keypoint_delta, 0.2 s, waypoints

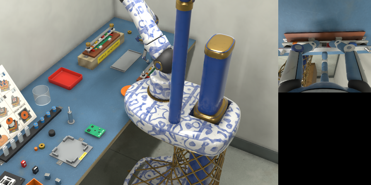R 77 1208 1718, 5 100 1, 87 -4 50, 31, tips 0 -23 146, 20 12 147, -21 12 147. Base. Camera 1275, 0 64 77, 100 0 0

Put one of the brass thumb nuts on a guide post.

R477462482499500492499500509t500498500i502501500m500500500 B500500500
